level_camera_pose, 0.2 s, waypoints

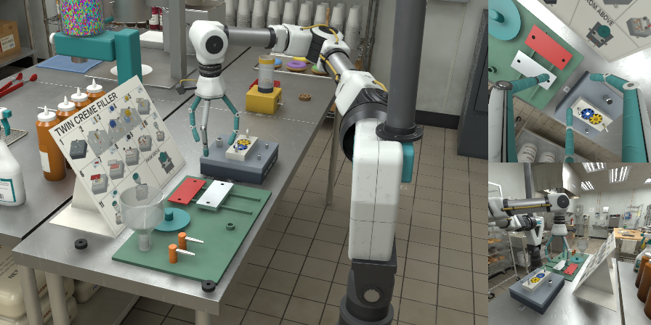R -75 684 1426, 1 100 1, 20 -1 98, 95, tips 0 -54 199, 47 27 200, -47 27 199. Base. Camera 808, 1 46 89, 100 -2 0
R481671606501600501520499598095t500500500i500500500m500500500 B500500500

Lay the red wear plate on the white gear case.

R473678593500600500489500599096
